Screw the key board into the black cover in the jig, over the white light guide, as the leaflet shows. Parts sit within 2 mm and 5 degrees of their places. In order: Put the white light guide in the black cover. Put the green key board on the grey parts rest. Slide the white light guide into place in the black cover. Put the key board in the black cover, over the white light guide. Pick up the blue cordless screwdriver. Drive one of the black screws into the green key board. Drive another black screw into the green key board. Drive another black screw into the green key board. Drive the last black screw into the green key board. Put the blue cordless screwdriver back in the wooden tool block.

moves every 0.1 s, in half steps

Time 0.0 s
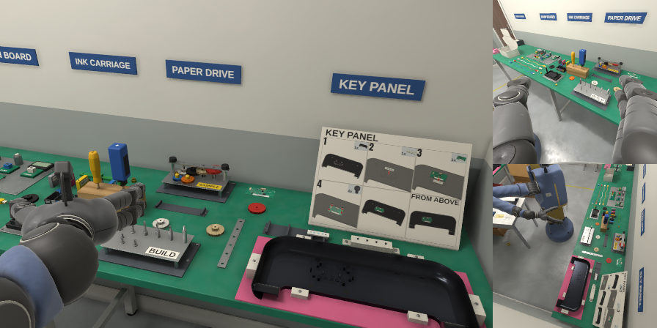C528 R435585376469531590595508530152t500408677i515590678m485590678e411545197

R497498501
R497494501
R497484501e501494498
R497472501e501480498
R495462502e501468498
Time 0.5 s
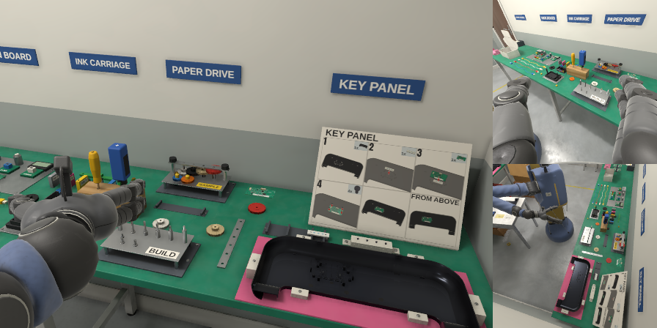C528 R435582376469531590595508530152t500408677i515590678m485590678e411543197

R495452502e500464496
R497446501e500462496
R497448501e500462496
R497452501e501462498
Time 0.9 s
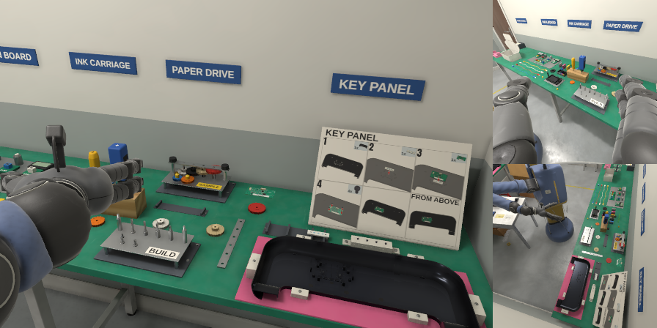C528 R435572376469531590595508530152t500408677i515590678m485590678e410533197

R497456501e501462498
R497454501e502462496
R495454502e502462496
R495454502e502462496
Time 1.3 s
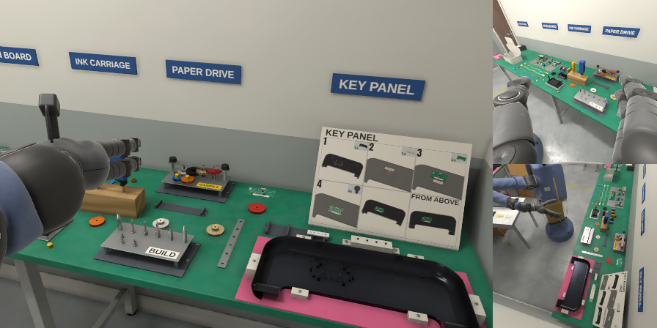C528 R435563376469531590595508530152t500408677i515590678m485590678e411524197

R497456501e501462498
R497454501e501462498
R497456501e502462496
R497454501e502462496
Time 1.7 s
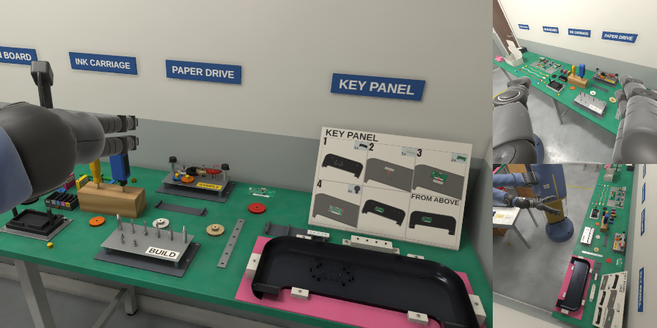C528 R435554376469531590595508530152t500408677i515590678m485590678e411515197

R497452501e502460496
R495454502e501460498
R495454502e501460498
R497460501e502464496
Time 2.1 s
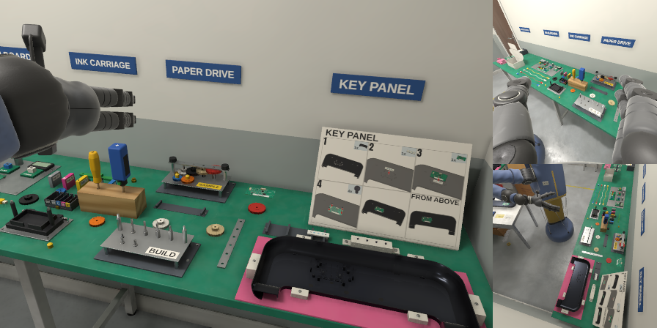C528 R435545376469531590595508530152t500408677i515590678m485590678e411505197

R497468501e503468497
R497480501e503484497
Re502498496
hold
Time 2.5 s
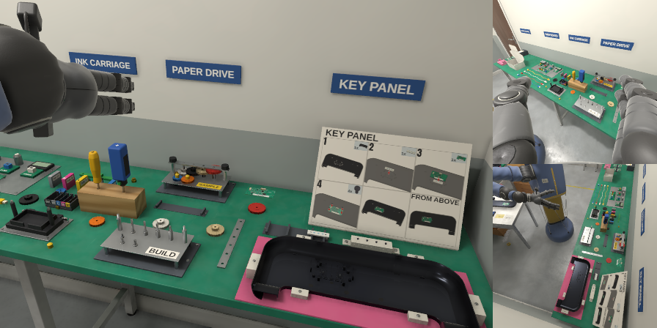C528 R435541376469531590595508530152t500408677i515590678m485590678e411500197

hold
R495496502
hold
B501499502
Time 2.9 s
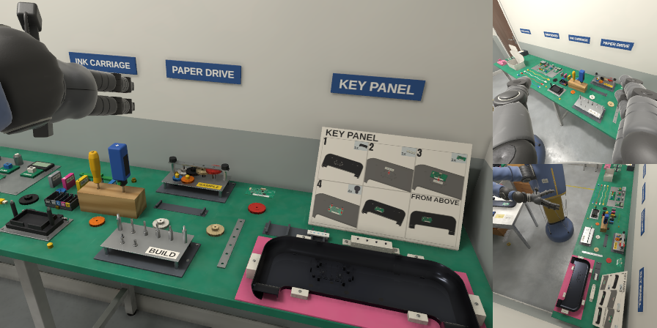C528 R435540376469531590595508530152t500408677i515590678m485590678e411500197

B505496509
B511492520
B518487532
B525482543
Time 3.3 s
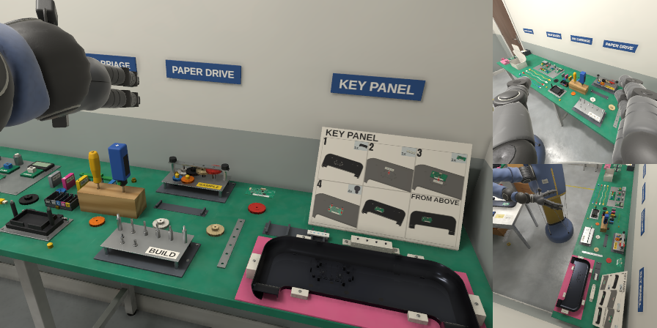C528 R436540383464531588593508535152t500408677i515590678m485590678e423500204

B531479552
B536475561
B540473568
B544471574
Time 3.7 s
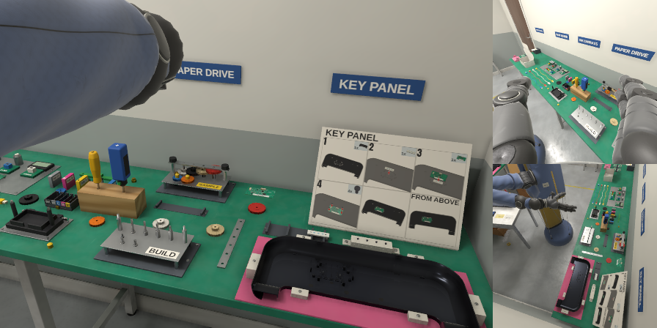C528 R442540408449531580586508551152t500408677i515590678m485590678e459500229

B546470578
B548468582
B548468581
B547469580
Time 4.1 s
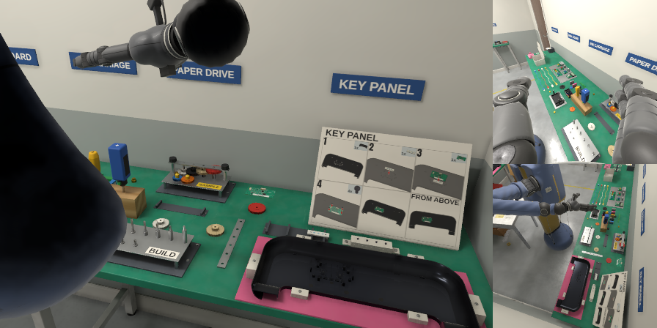C528 R442541442432531566572508569152t500408677i515590678m485590678e499500271

B546470578
B543472573
B539474567
B534477559
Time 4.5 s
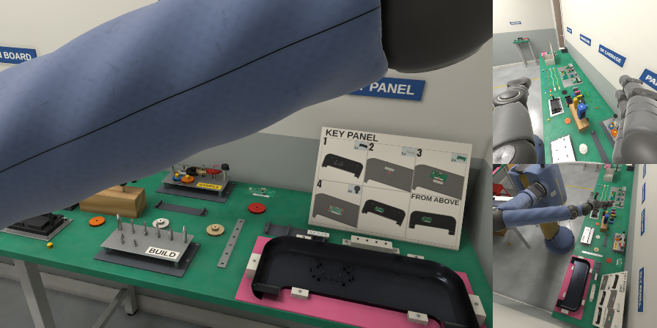C528 R434541473419531550555508583152t500408677i515590678m485590678e527500318

B529480550
B524483541
B517488530
B510493517
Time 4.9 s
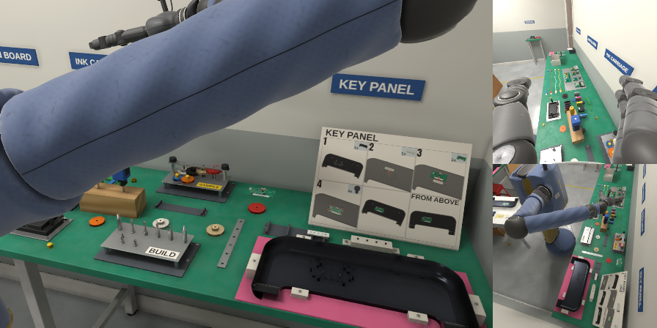C528 R426541490414531540544508589152t500408677i515590678m485590678e538500347

hold
hold
hold
hold
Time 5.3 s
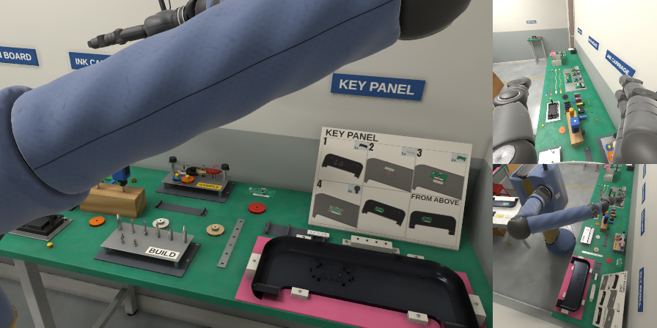C528 R425540490413531539543508590152t500408677i515590678m485590678e539500350

hold
hold
hold
hold
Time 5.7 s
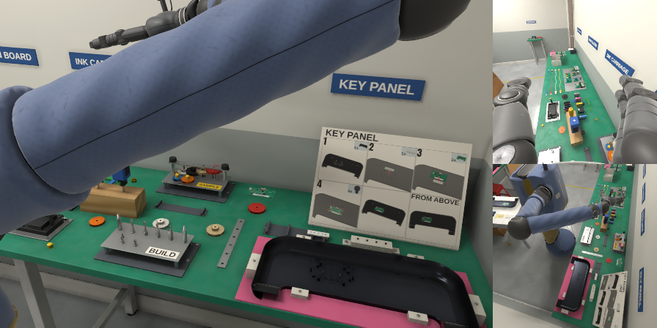C528 R426541491413531539543508590152t500408677i515590678m485590678e539500350

hold
R497498499
hold
hold
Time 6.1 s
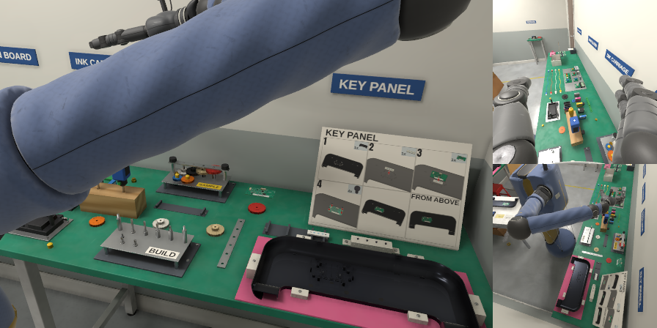C528 R426541491413531539544508590152t500408677i515590678m485590678e539500350

hold
hold
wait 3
R509506496497502497500t500506500i500494500m500494500e510520492
R521514494493506492500t500512500i500488500m500488500e515530484
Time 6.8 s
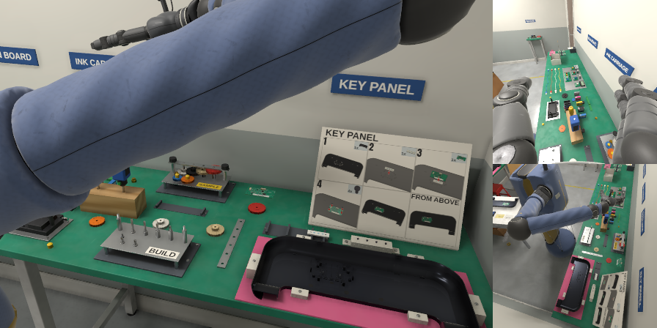C528 R427542491414533540545509589152t500411677i515587679m485587679e539501350

R531520492489510483500i500489500m500489500e510518477
R532518490487512473500t500510499i500490499m500490499e500496478
R529518491488516464500t500507499i500490499m500490499e492480484
R525516493488520457500t500507500i500489500m500489500e482460492
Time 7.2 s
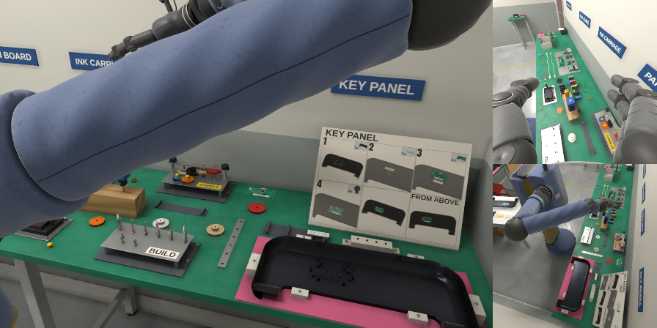C528 R435547489427552544555506583125t500424676i515572678m485572678e540502346

R524516491489522453500t500506500i500488500m500488500e475450503
R522514491490522450500t500507500i500487500m500488500e468440512
R522514491490524450500t500507500i500488500m500488500e466440524
R521514492492524450500t500508500i500488500m500488500e458432529
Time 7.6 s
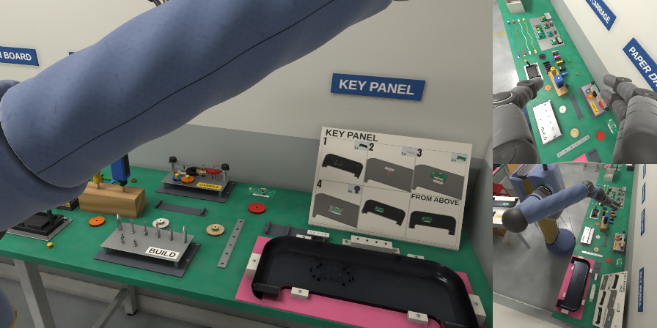C528 R441551488455574550568492573103t500432677i515558678m485558678e534491348

R521516492492526452500t500508500i500488500m500488500e446420531
R521518492495526453500t500509500i500488497m500488497e442424539
R523518493496528455500t500509500i500488492m500488492e446434550
R527522492498532456500t500510500i500488486m500488487e441434553
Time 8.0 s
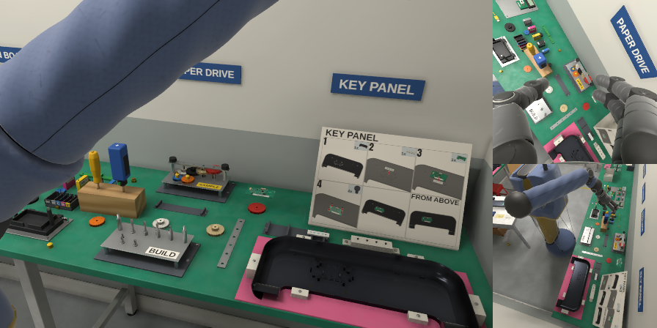C528 R448556487490585552575472560078t500443677i515542673m485543673e524476355

R541530491499536464500t500510500i500488485m500488485e450450549
R553540488501540474500t500510496i500489489m500489489e477486547
R570550486503546492500t500512490i500490495m500490495e511524530
R582558484505548507500t500512485i500491498m500490498e532544505
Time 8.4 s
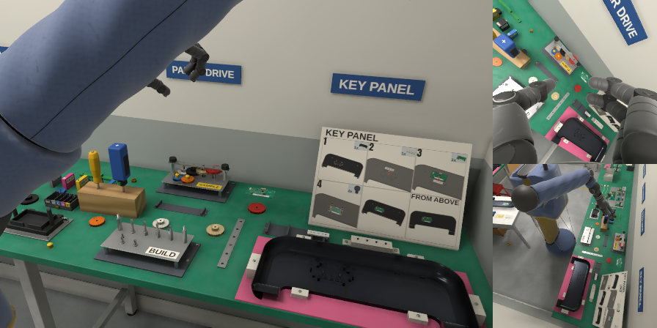C528 R461565485516584552586462535050t500457671i515529660m485529661e519473363

R583558483506548515500t500512486i500495500m500494500e541550489
R579556483506548517500t500510491i500495500m500495500e542548482
R573554485509546518500t500508496i500495500m500495500e540550481
R572550486511546517500t500506499e539552479
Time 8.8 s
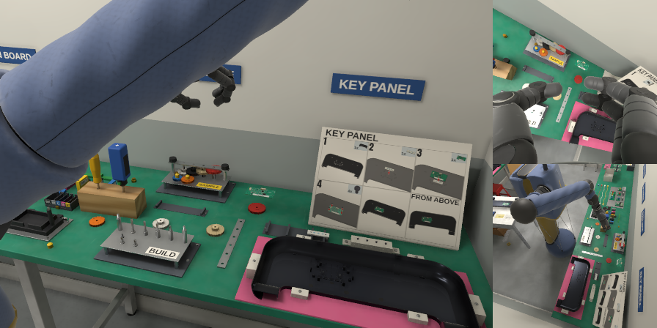C528 R479578482522584550596474502031t500469659i515523660m485523660e527482360

R573552485511548517500t500505500e538554477
R573550485511546517500t500507500e535554478
R572550486511546517500t500503499m500499499e534554476
R570548486511546517500t500507497i500495498m500495498e532554477
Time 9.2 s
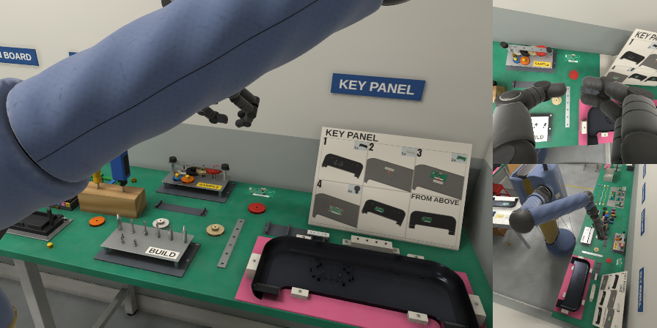C528 R495589479527584548594488468023t500475658i515521660m485520660e534492356

R570548486513546517500t500500499i500499500m500499500e531554475
R570548486513546517500t500505499i500496499m500496499e531554473
R571550484513546517500t500501502i500502501m500503501e530554472
R570548486515544516500m500502501e534572472
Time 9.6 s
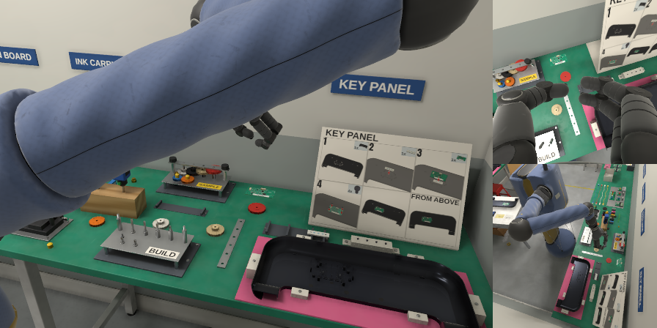C528 R511600476532583546579504438017t500479658i515519659m485518659e540503351

R570548486515544516500m500503501e536582471
R572550486515544516500e532578471
R574548487516544513500e524562467
R573550485516544513500e519554467
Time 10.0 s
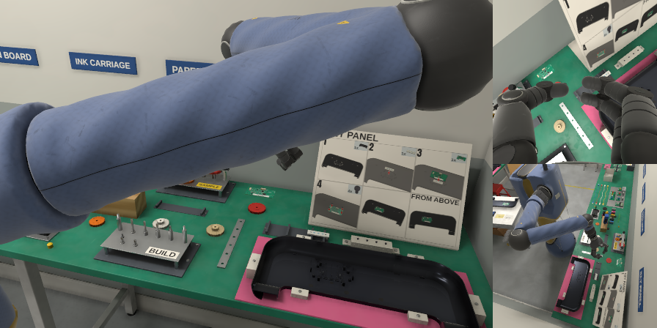C528 R527611474536583544554520418020t500478659i515520660m485520660e546517345

R577556483516544515500e518558468
R582558484516544515500e517554466
R578562485510544520500e512542481
R570562488501540525500
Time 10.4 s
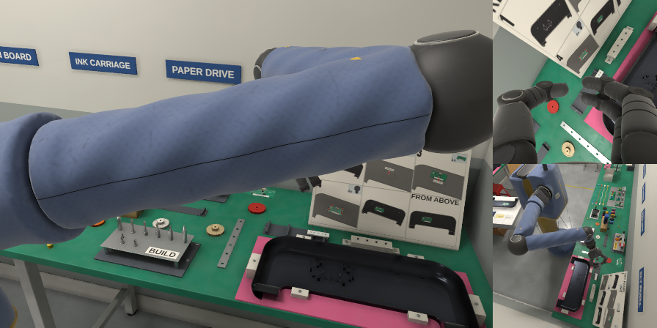C528 R544624471537584539521533408020t500478659i515520660m485520660e549526340

R555560492490534530500e507536519
R543554494481528533500e505528535
R532552499477524535500
R525552499473522536500
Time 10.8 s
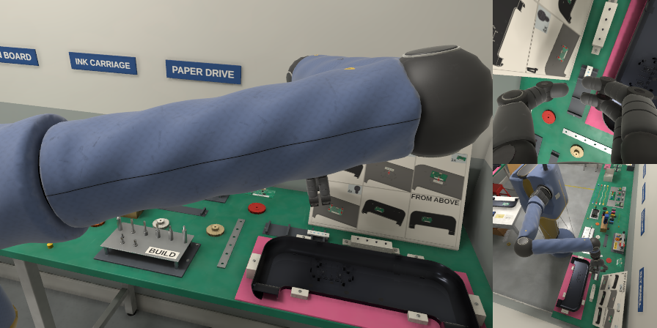C528 R553637470521596520495521402020t500478659i515520660m485520660e549531347

R519558499472522534500
R516564498473522532500
R510566498481520524500
R504562499489516515500e494526556
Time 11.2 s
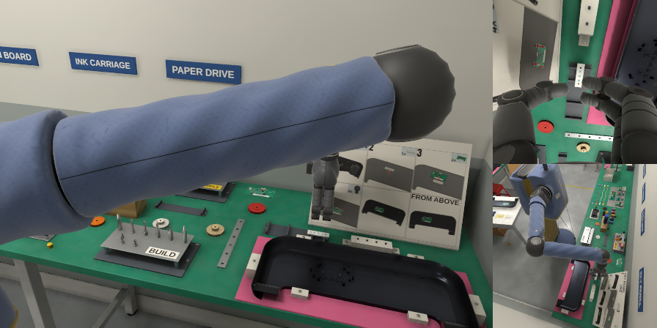C528 R556652469501600502478502402020t500478659i515520660m485520660e547533362

R499546498494510507500e495520538
R497528499e497510520
R497514499e499508509
R497506499e500510506
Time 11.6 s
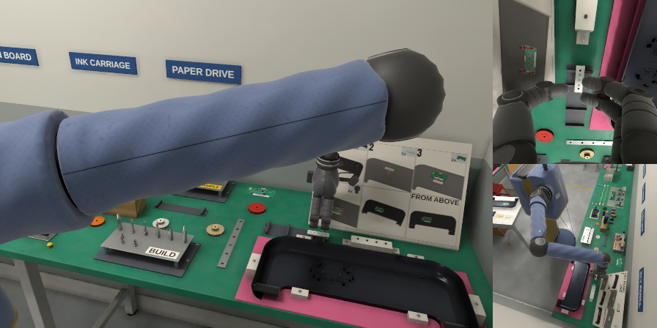C528 R556658469500600500475500403020t500478659i515520660m485520660e547535367

hold
hold
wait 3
R497494497
R495492498
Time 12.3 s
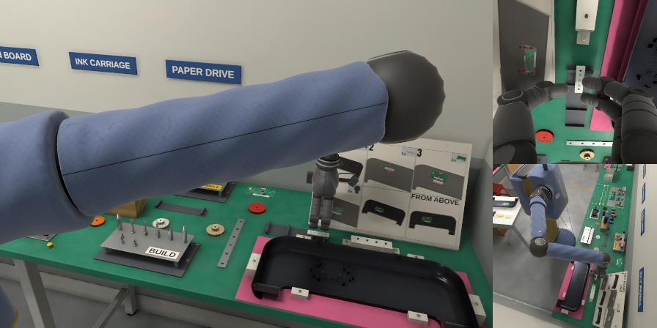C528 R556658469500600500475500403020t500478659i515520660m485520660e547536367

hold
hold
hold
R496498495500496500500
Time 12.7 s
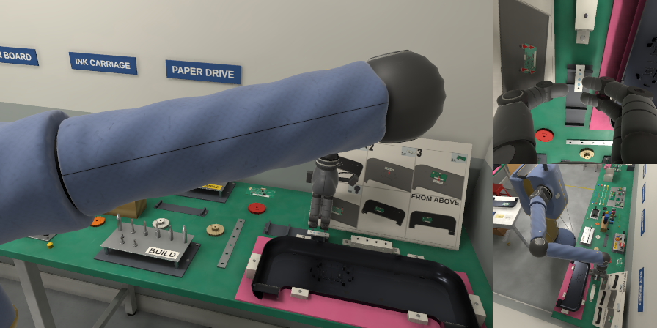C528 R556658469500600500475500403020t500478659i515520660m485520660e547536367

R497502493500490500500
R498504488500482500500
R496508489500474500500
R496514489500472500500
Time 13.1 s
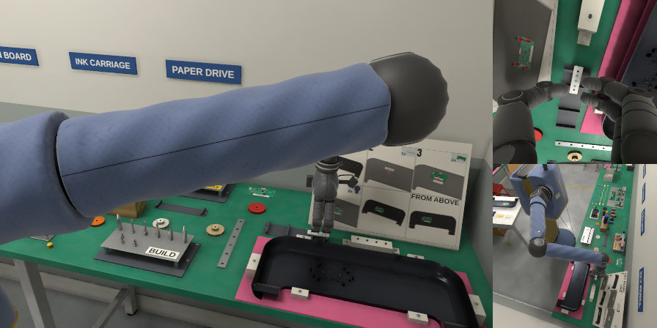C528 R555660467500600500490500400020t500478659i515520660m485520660e547536365

R496520491500474500500
R498522494500484500500
R497522497
R497518497e503526503
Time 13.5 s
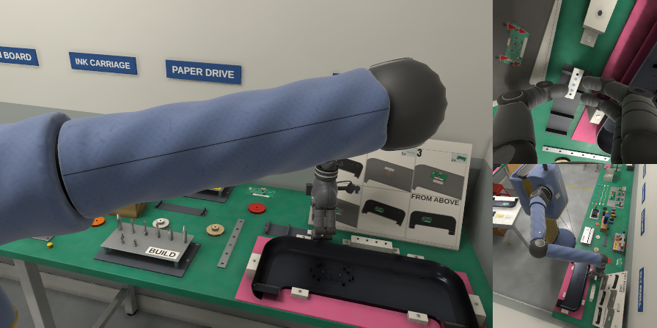C528 R555665466500600500500500400020t500478659i515520660m485520660e548538366

R497510499e504530500
R499504498
R497500499
hold
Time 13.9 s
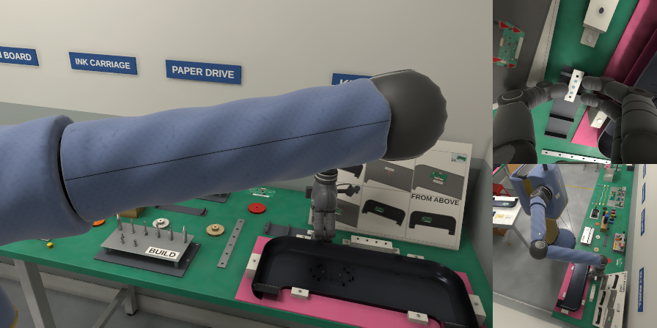C528 R555667466500600500500500400020t500478659i515520660m485520660e548541365

hold
hold
Rt500505500i500496500m500496500
Rt500506500i500495500m500495500
R497498499m500495500
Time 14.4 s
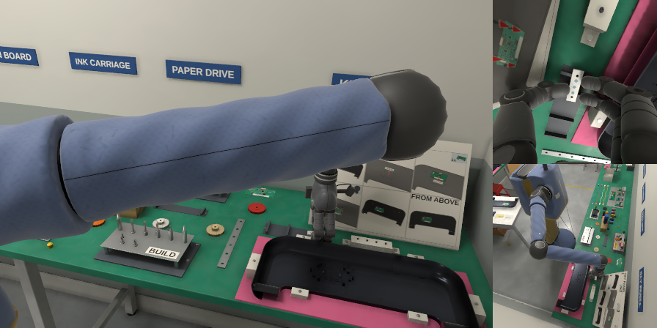C528 R555667466500600500500500400014t500482659i515518660m485518660e548541365

Rt500504500i500495500m500495500
Rt500499499i500499500m500499500
Rt500501498i500499499m500499499
Ri500499498m500498498
